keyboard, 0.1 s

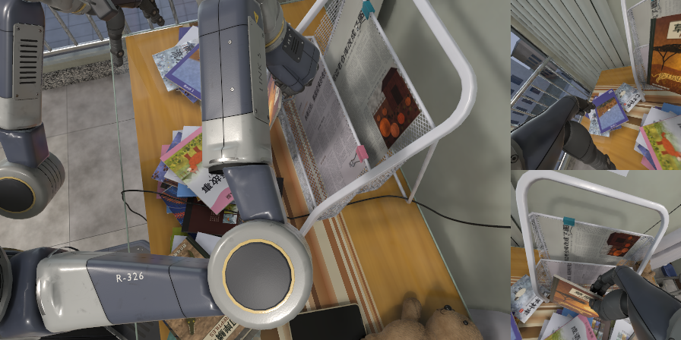R 25 470 395, -24 93 29, 94 29 -17, 0, tips 15 43 123, 24 56 124, 6 57 123, -11 43 56, -22 42 51. L -236 484 498, 0 100 0, -52 0 -86, 96, tips 15 12 123, 21 -106 124, 4 -106 125, -13 -107 122, -28 -104 102. Camera 851, -3 91 42, 100 4 0

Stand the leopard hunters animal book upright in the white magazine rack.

R> d9 r1 w8 k1 q3 l2
